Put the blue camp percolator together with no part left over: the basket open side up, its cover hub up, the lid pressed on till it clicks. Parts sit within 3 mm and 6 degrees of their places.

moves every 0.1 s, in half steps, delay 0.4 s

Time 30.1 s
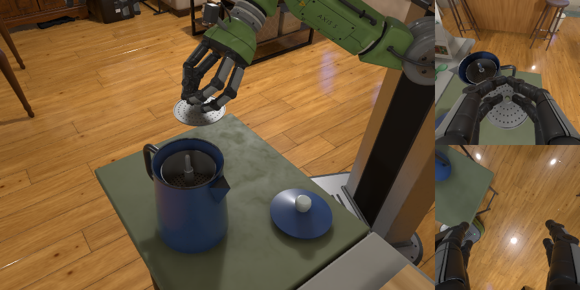C541 R439565435495600492409499542126t518426647i518574647m482574647r482426647e512526463 L491583372445567450432500574000t518504646i518492646m482485646r482516646e596571393

L500528467498496499500
L502524489500498500500
L503510499
hold
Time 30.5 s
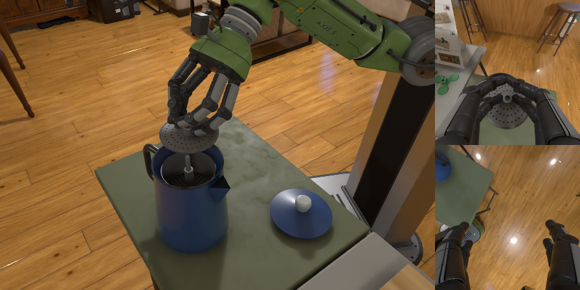C541 R439565435495600492409499542126t518426647i518574647m482574647r482426647e512527463 L488580350449567446427500569000t518505646i518492646m482485646r482516646e590570390

L501500503
hold
hold
L502502501
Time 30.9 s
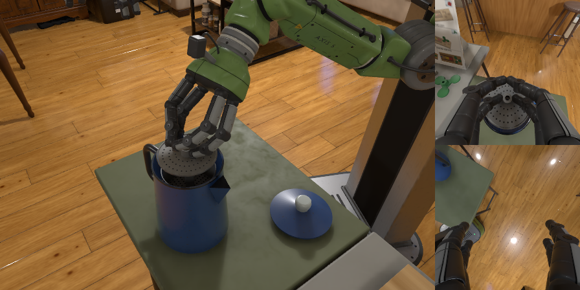C541 R439565435495600492409499542126t518426647i518574647m482574647r482426647e512527463 L488584345450567445426500567000t518505646i518492646m482485646r482516646e590571389

L503506502
L503508502i500503499
L502508504
L502506501
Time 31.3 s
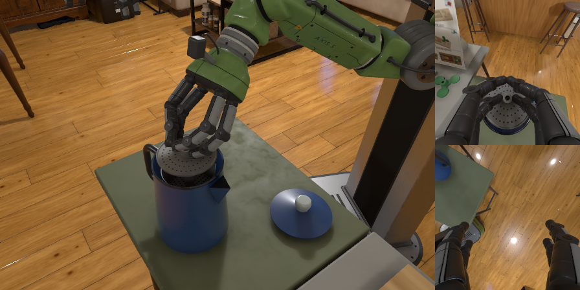C541 R439565435495600492409499542126t518426647i518574647m482574647r482426647e512527463 L488584345450567445426500567000t518505646i518492646m482485646r482516646e590571389

L502504501
hold
hold
hold
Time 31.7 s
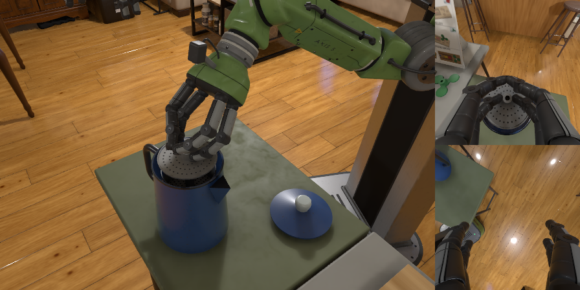C541 R439565435495600492409499542126t518426647i518574647m482574647r482426647e512527463 L488586346450567445426500567000t518505646i518492646m482485646r482516646e591571389

L502510501
L502522501
L502522501
L502514501
L502506501
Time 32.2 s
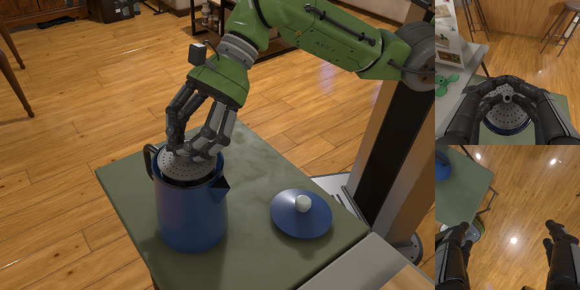C541 R439565435495600492409499542126t518426647i518574647m482574647r482426647e512527463 L488587346450567445426500567000t518505646i518492646m482485646r482516646e591572389

L503504502
hold
hold
hold
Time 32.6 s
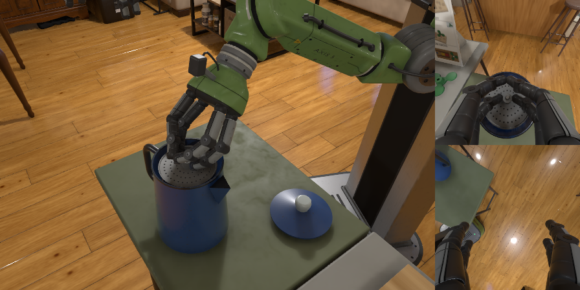C541 R439565435495600492409499542126t518426647i518574647m482574647r482426647e512527463 L488591346450567445426500567000t518505646i518492646m482485646r482516646e592573389

L503496499t500501499i500501499m500502499r500497499
Lt500512501i500490501m500495500r500505500
L502496501t500522501i500479501m500486500r500513500
L502492501t500526500i500476500m500484500r500516500
L506472501500498500500i500483500
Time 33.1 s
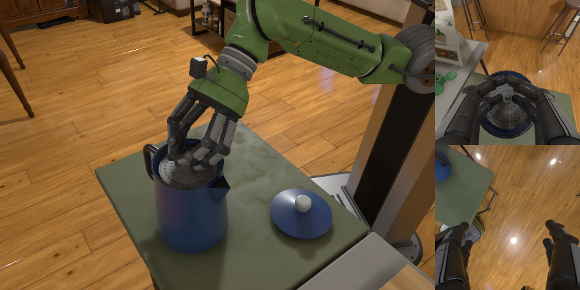C541 R439565435495600492409499542126t518426647i518574647m482574647r482426647e512527463 L488592346450567445426500567000t518505646i518492646m482485646r482516646e592573390

L515456502t500508499
L550464507500496500500t500502500i500497500
L586486509500494500500
L604512511500492500500t500499501i500501500
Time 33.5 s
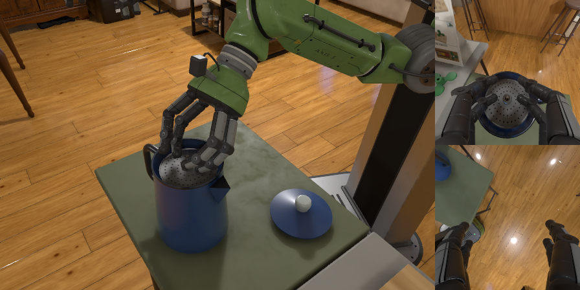C541 R439565435495600492409499542126t518426647i518574647m482574647r482426647e512527463 L488590346450567445426500567040t518528647i518472647m482472646r482528646e592573389

L605530509498490499500i500501500
L603544508498492499500t500499500
L601550508500492500500
L600554510500492500500
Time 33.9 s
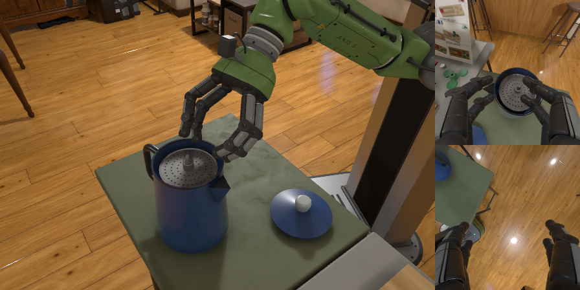C541 R439565435495600492409499542126t518426647i518574647m482574647r482426647e512526463 L500585347451567444424499565050t518533646i518467647m482468646r482532646e600572390

L595558510498492499500
L585568508498492499500
L571576507
L545568504
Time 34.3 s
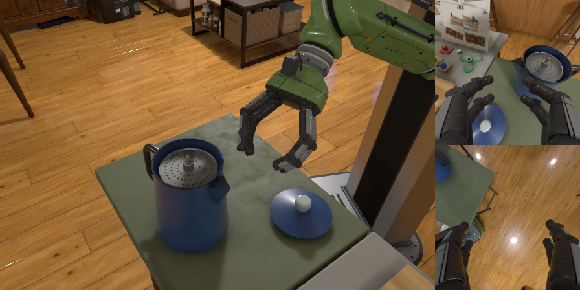C541 R439565435495600492409499542126t518426647i518574647m482574647r482426647e512526463 L522594348455567441420499561048t518532647i518468647m482468646r482532646e622573393

L518552502500498500500
L504530500
L502512501
hold
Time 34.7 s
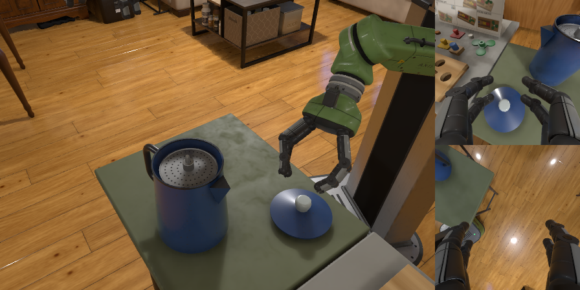C541 R439565435495600492409499542126t518426647i518574647m482574647r482426647e512526463 L539609350457567439418500557048t518532646i518468647m482468646r482532646e641570394

hold
hold
L502512501t500495500i500505500m500505500r500495500
Re500496500 L502524501e497516501
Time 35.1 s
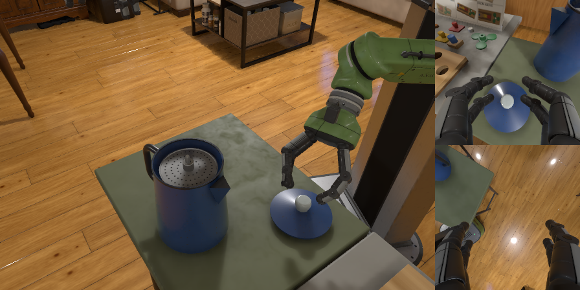C541 R439565435495600492409499542126t518426647i518574647m482574647r482426647e512526463 L540615350458567438417500557048t518532646i518468647m482468646r482532646e643570394

L502528501t500495500i500505500
L500526500t500495500i500505500m500505500r500495500
L502522501t500495500i500505500m500505500r500495500
L502516501t500495500i500505500
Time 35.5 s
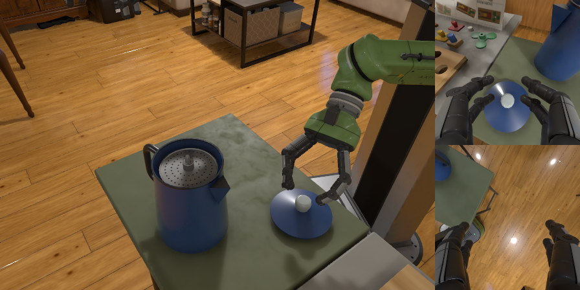C541 R439565435495600492409499542126t518426647i518574647m482574647r482426647e512526463 L540617350458567438418500557043t518529647i518470647m482470646r482530646e643571394

L502510501t500495500i500505500m500504500r500495500
L502506501t500495500i500505500m500504500r500495500
Lt500495500i500505500m500504500
Lt500495500i500505500m500504500r500501500
